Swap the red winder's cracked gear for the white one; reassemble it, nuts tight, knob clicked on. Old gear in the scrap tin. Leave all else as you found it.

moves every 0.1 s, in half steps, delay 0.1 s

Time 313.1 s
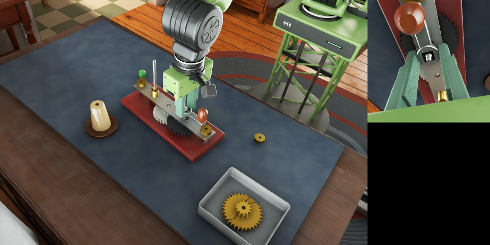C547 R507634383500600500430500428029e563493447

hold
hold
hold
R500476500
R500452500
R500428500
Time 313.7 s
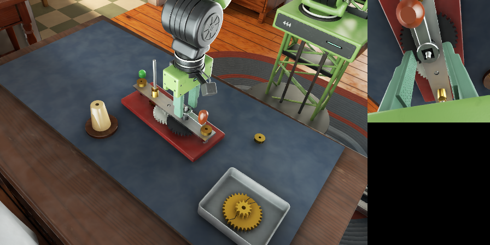C547 R507632383500600500430501428039e564492448

R500422498
R506420499500494500500
R510430500500486500497
R521466498500472500500
R533500497500456500500
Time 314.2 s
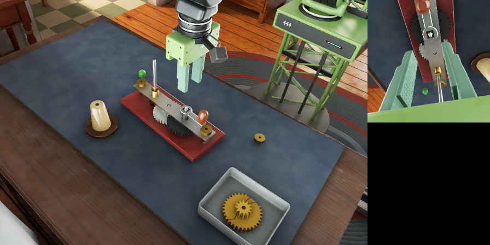C547 R509611382500600500436500423036e570483454

R546526493500440500500
R553534492500430500500
R557538493500426500500
R557538493500426500500
R557538493500424500500
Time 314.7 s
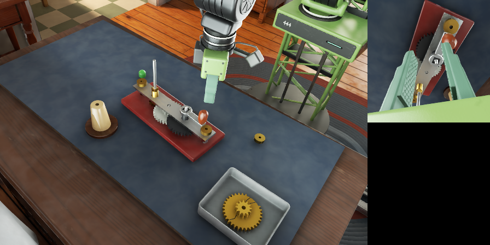C547 R522619381500600500491500400036e576482452

R557540493500424500500
R557540493500424498500
R557538493500424498500
R557540493500424500500
R558540494500424500500
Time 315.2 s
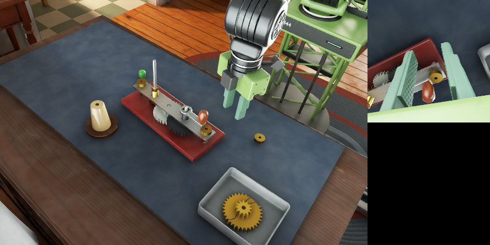C547 R537630379500600500559500419036e581483446

R558540494500424500500
R557540493500426500500
R550534494500432500500
R544530495500442500500
R531520496500458500500
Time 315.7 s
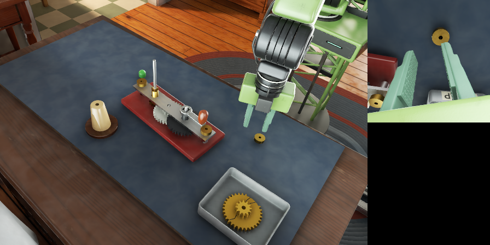C547 R552640377500600500597500474036e587485439

R521514498500472498500
R509508498500486498500
R502502498500496500500
hold
hold
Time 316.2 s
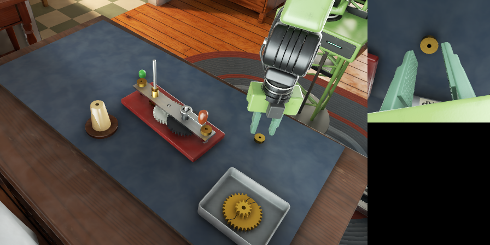C547 R556642376500600500600500492036e589487437

hold
hold
R500520500
R500538500
R500542500
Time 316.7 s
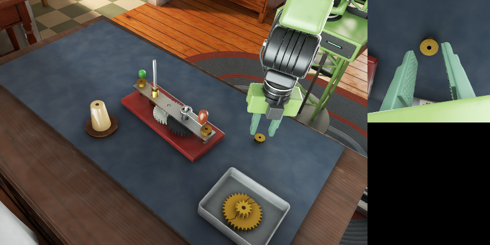C547 R556645376500600500600500492036e588487436

R500530500
R500518500
hold
hold
R500500500500500500465
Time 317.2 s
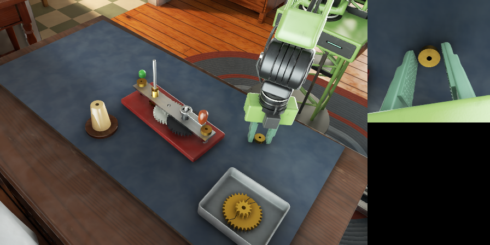C547 R556651376500600500600500492036e587491433

hold
hold
hold
hold
hold
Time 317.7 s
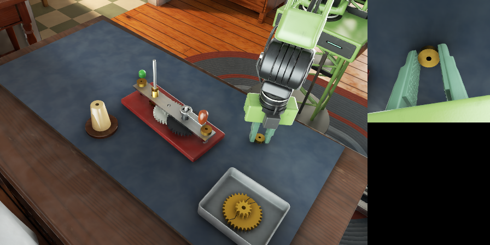C547 R556651376500600500600500492027e587492433

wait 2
R500478502500498500500
R495456505500494500500
R486450520500478500500
R473460533500460500500
R464470548500444500500
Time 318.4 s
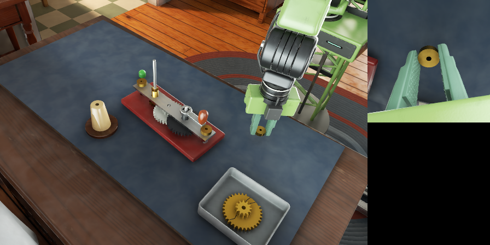C547 R555644378500600500600500500027e588487437

R458478557500436500500
R454484558500432500500
R454484556500432500500
R455484550502434500500
R455486542502434500500
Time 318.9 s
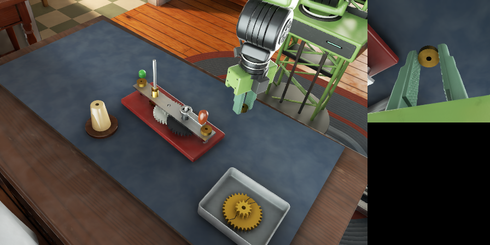C547 R543638392500600500583500555027e582481449

R454488527500434500500
R452484515500436500500
R451484500500436502500
R449486488500436502500
R448486473500436500500
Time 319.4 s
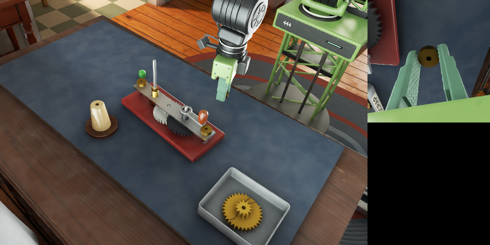C547 R531634399500600500536500593027e576480455

R446486463500436500500
R444486456500432500500
R440484453500428500500
R444486456500434500500
R453486462498444502500
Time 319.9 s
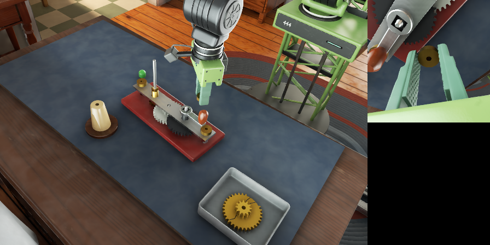C547 R515630389501600501474499597027e569486452

R467490473498458502500
R477496481500472500500
R488498489500486500500
hold
hold
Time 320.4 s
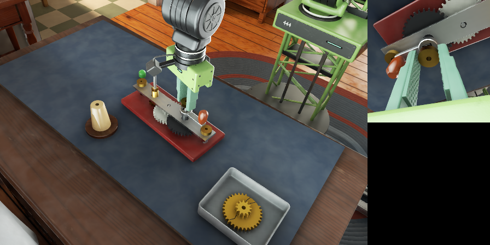C547 R507628382500600500442500582027e565490449

hold
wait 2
R500502500
R500506500
R500508500
R500508500
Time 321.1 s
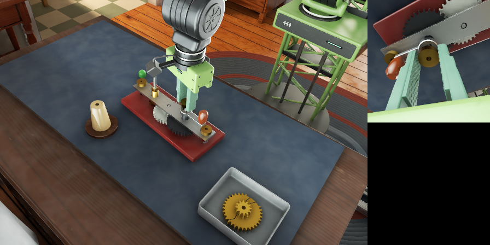C547 R507628382500600500442500582027e565490449

R500508500
R500510500
hold
hold
R500500500500534500500
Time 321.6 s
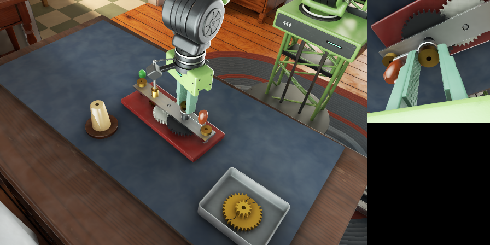C547 R507630382500600500442500582027e564491448

R500500500500568500500
R500500500500580500500
R500500500500582500500
R500500500500582500500
R500500500500580500500
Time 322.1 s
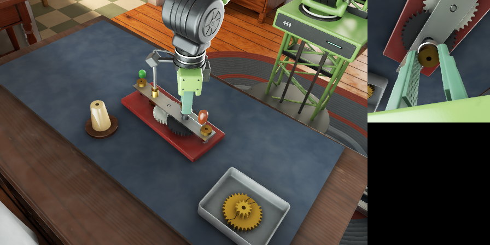C547 R507630382500600500502500600027e564491448

R500500500500580500500
R500500500500582500500
R500500500500582500500
R500500500500582500500
R500500500500582500500
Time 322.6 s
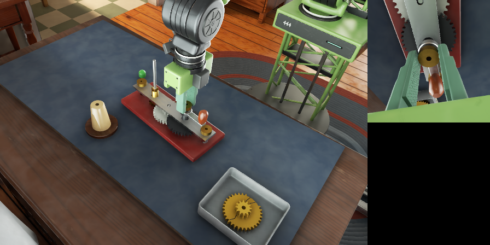C547 R507630382500600500571500571027e564491448

R500500500500582500500
R500500498500582500500
R498500498500580500500
R498500500500580500500
R498500500500582500500
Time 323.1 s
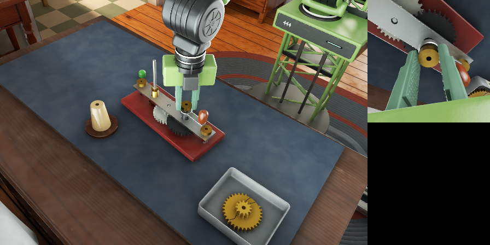C547 R507630383500600500600500502027e564491448

R498500498500582500500
R498500498500582500500
R498500498500582500500
R498500500500582500500
R498500500500582500500
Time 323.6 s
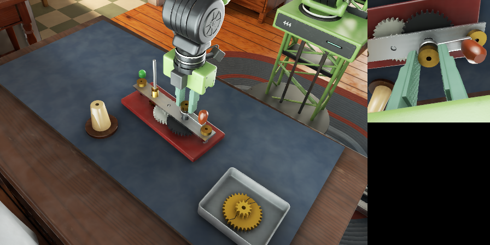C547 R507630382500600500573500431027e564491448

R498500500500582500500
R498500500500580500500
R498500500500580500500
R498500500500582500500
R498500500500582500500
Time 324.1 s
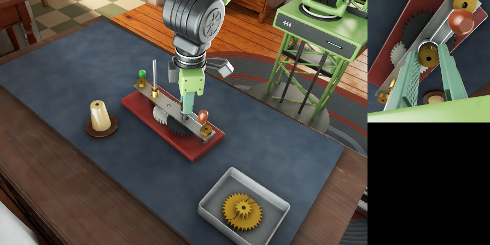C547 R507630382500600500505500400027e564491448

R498500500500582500500
R498500500500582500500
R498500500500582500500
R498500500500582500500
R498500500500582500500
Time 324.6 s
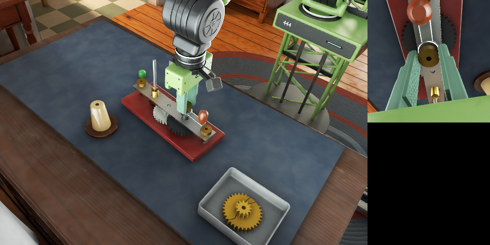C547 R507630382500600500434500425027e564491448

R498500500500580500500
R498500500500580500500
R498500500500582500500
R498500500500582500500
R498500500500582500500
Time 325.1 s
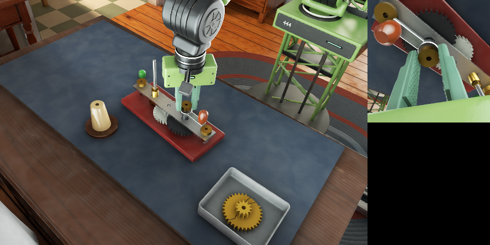C547 R507630382500600500400500492027e564491448

R498500500500582500500
R500502500500556500510
R500500500500494500506
R500500500500440500500
R500500500500420500500
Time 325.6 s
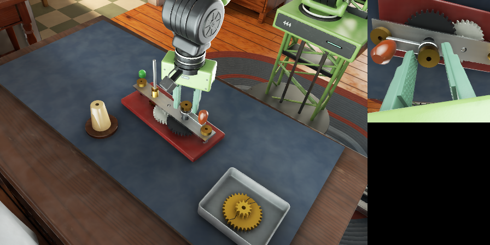C547 R507630382500600500403500525033e564491448

R500500500500418500500
R500500500500418500500
R500500502500418500500
R500500500500418500500
R500500500500420500500
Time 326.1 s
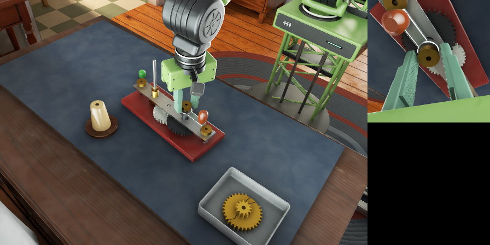C547 R507630382500600500413500450033e564491448

R500500500500420500500
R500500500500418500500
R500500500500418500500
R500500500500418500500
R500500500500418500500
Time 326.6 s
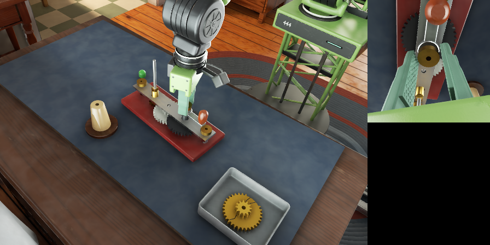C547 R507630382500600500472500404033e564491448

R500500500500418500500
R500500500500420500500
R500500500500420500500
R500500500500418500500
R500500500500418500500
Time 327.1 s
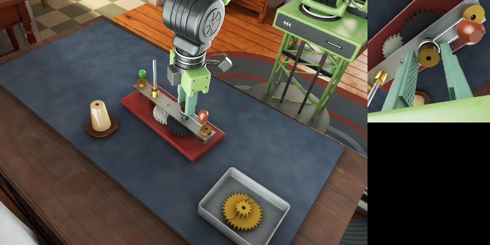C547 R507630382500600500547500412033e564491448

R500500500500418500500
R500500500500418500500
R500500500500420500500
R500500500500420500500
R500500500500418500500
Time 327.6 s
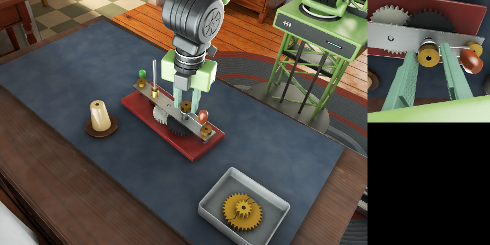C547 R507630382500600500595500469033e564491448

R498500500500418500500
R498500500500418500500
R500500500500418500500
R502500500500418502500
R500500500500420502500
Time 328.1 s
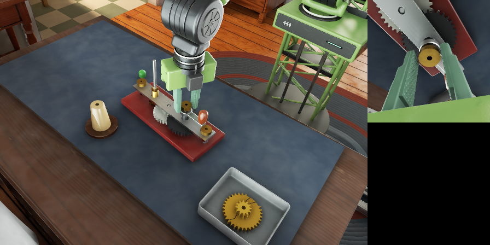C547 R507630382500600500590500544033e564491448

R500498500500420500500
R500500500500418500500
R500500500500418500500
R500500500500418500500
R500500500500418500500
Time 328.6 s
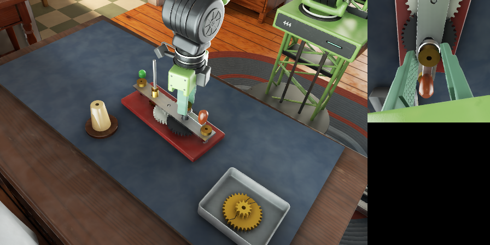C547 R507630382500600500534500594033e564491448

R500500500500420500500
R500500500500420500500
R500500500500426500491
R500500500500480500500
R500500500500544500500
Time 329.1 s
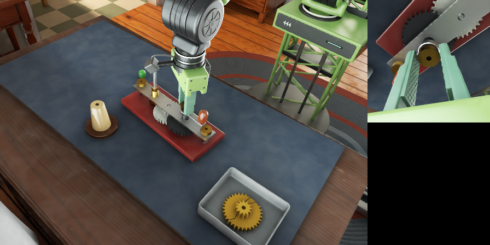C547 R507630382500600500466500594028e564491448

R500500500500576500494
R500500500500582500500
R500500500500582500500
R500500500500582500500
R500500500500582500500
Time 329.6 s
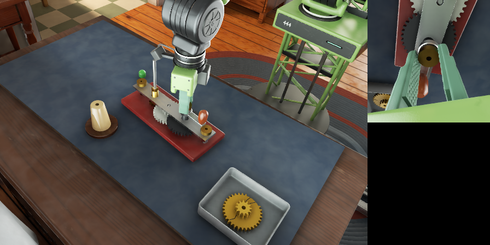C547 R507630382500600500535500594027e564491448

R500500500500580500500
R500500500500580500500
R500500500500582500500
R500500498500582500500
R500500498500582500500
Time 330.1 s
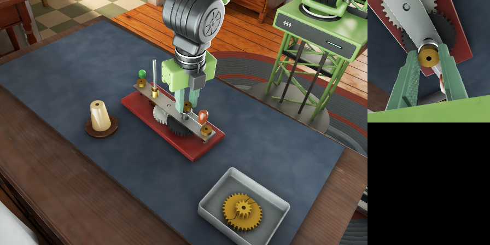C547 R507630382500600500590500543027e564491448

R500500498500582500500
R498500500500582500500
R498500500500582500500
R498500498500582500500
R498500498500582500500
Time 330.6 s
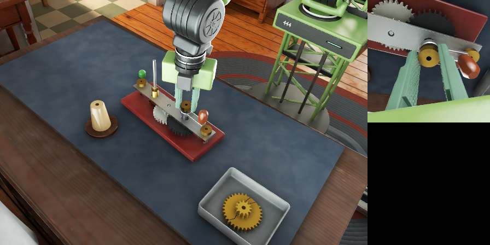C547 R507630383500600500595500468027e564491448

R498500498500580500500
R498500498498580500500
R498500498498582500500
R498500500500582500500
R498500500500582500500
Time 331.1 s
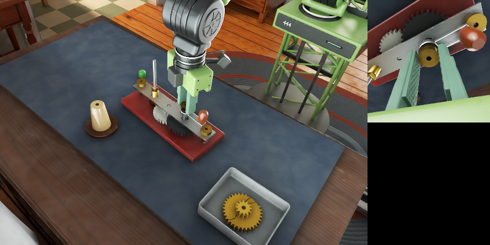C547 R507630382500600500546500411027e564491448

R498500500500582500500
R498500500500582500500
R498500500500582502500
R498500500500582502500
R498500500500582500500
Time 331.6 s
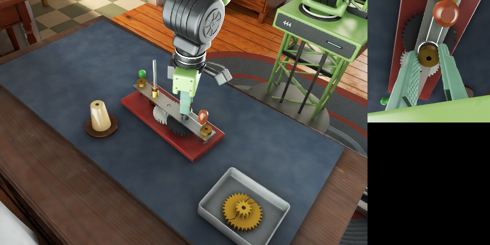C547 R507630382500600500471500404027e564491448

R498500500500582500500
R498500500500582500500
R498500500500580500500
R498500500500580500500
R498500500500582500500
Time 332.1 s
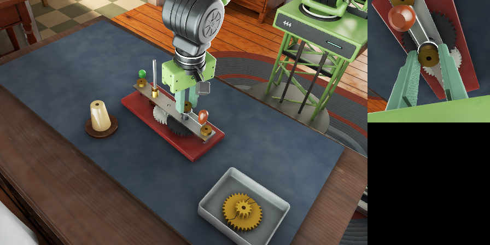C547 R507630382500600500413500451027e564491448

R498500500500582500500
R498500500500582500500
R498500500500582500500
R498500500500582500500
R500500500500564500500
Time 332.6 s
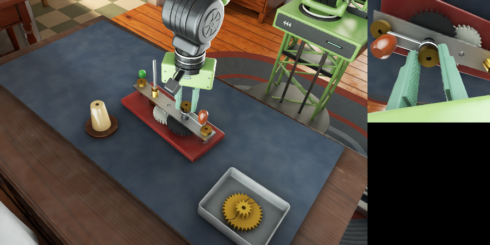C547 R507630382500600500403500526027e564491448

R500500500500530500500
hold
hold
R500500500500466500510
R500500500500432500506
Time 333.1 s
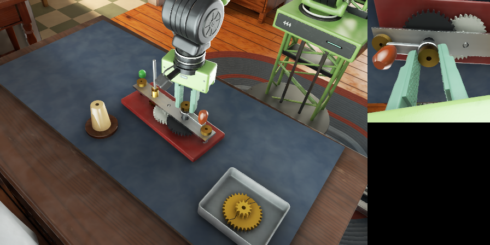C547 R507630382500600500410500543028e564491448

R500500500500420500500
R500500500500418500500
R500500500500418500500
R500500500500418500500
R500500500500418500500
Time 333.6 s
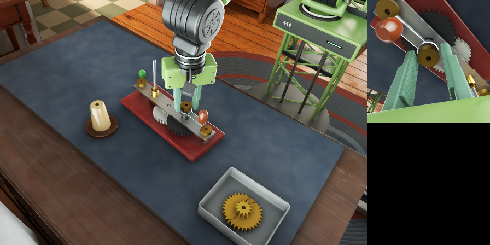C547 R507630382500600500403500476033e564491448

R500500500500418500500
R500500500500420500500
R500500500500420500500
R500500500500418500500
R500500500500418500500
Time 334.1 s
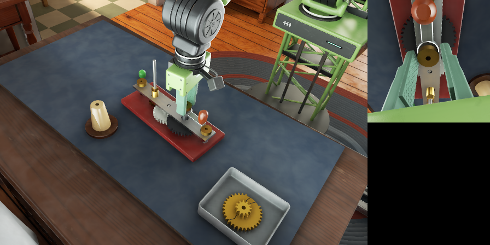C547 R507630382500600500453500412033e564491448

R500500500500418500500
R500500502500418500500
R500500502500418500500
R500500500500420500500
R500500498500420500500
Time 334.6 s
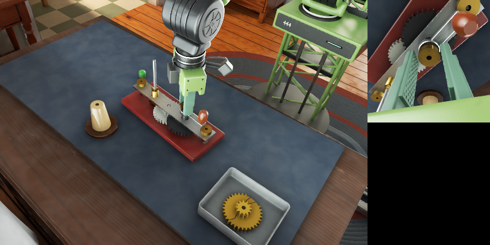C547 R507630382500600500528500404033e564491448

R500500500500418500500
R500500500500418500500
R500500500500418500500
R500500500500418500500
R500500500500420500500
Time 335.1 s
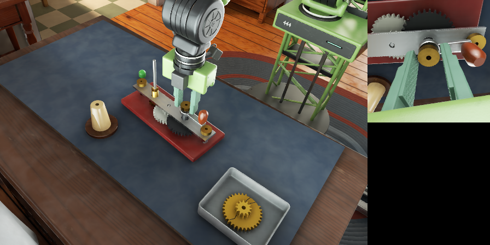C547 R507630382500600500587500451033e564491448

R500500500500420500500
R500500500500418500500
R500500500500418500500
R500500500500418500500
R500500500500418500500
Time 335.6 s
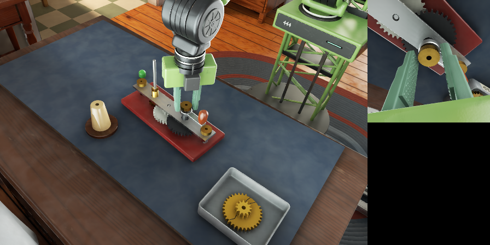C547 R507630382500600500597500525033e564491448

R500500500500418500500
R500500500500420500500
R500500500500420500500
R500500500500418500500
R500500500500418500500
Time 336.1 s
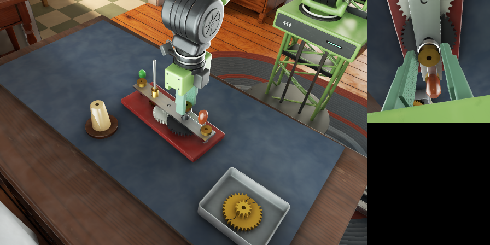C547 R507630382500600500552500585033e564491448

R500500500500418500500
R500500500500418500500
R500500500500418500500
R500500500500420500491
R500500500500462500500
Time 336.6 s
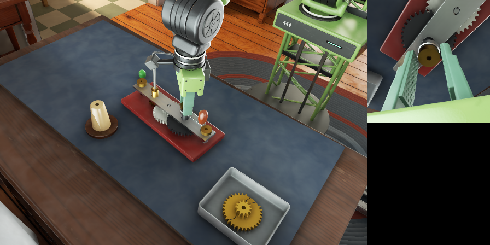C547 R507630382500600500478500597033e564491448

R500500500498528500500
R500500500498570500494
R500500500500582500500
R500500500502582500500
R500500500500582500500
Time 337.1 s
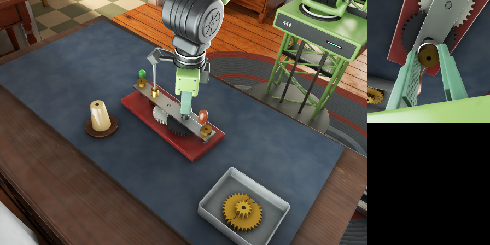C547 R507630382500600500516500599027e564491448

R500500500500582500500
R500500500500582500500
R500500500500580500500
R500500500500580500500
R500500500500582500500
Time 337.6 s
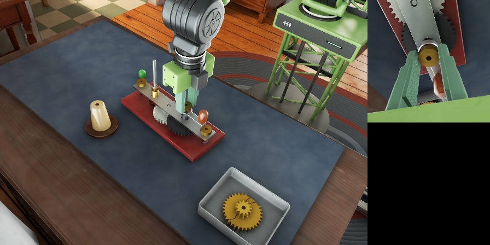C547 R507630382500600500580500561027e564491448

R500500500500582500500
R500500500500582500500
R500500500500582500500
R498500500500582500500
R498500500500582500500
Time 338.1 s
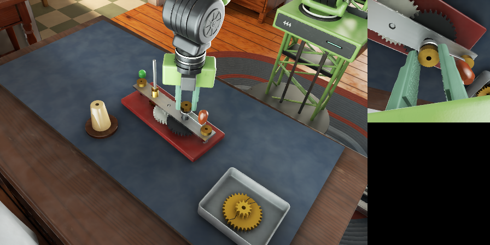C547 R507631382500600500599500488027e564491448

R498500500500582500500
R498500498500580500500
R498500498500580500500
R498500500500582500500
R498500500500582500500
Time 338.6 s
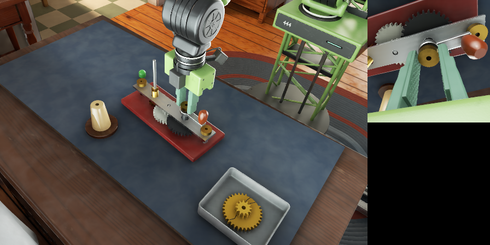C547 R507631382500600500563500422027e564491448

R498500500500582500500
R498500500500582502500
R498500500500582502500
R498500500500582500500
R498500500500582500500
